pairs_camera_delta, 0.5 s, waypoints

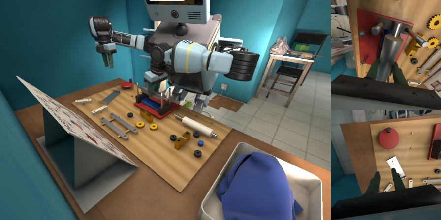R -323 -257 898, -2 83 55, 84 31 -44, 32. L -62 -89 785, -21 71 67, -66 41 -63, 35. Base. Camera 470, 2 -83 -55

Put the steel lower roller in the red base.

R: position x=+0 y=-1 z=+0 | L: position x=+0 y=+10 z=+7 rotation rx=+0.0 ry=-0.1 rz=+0.1 grip=-15 | base forward=+0 left=+0 turn_left=+0.0
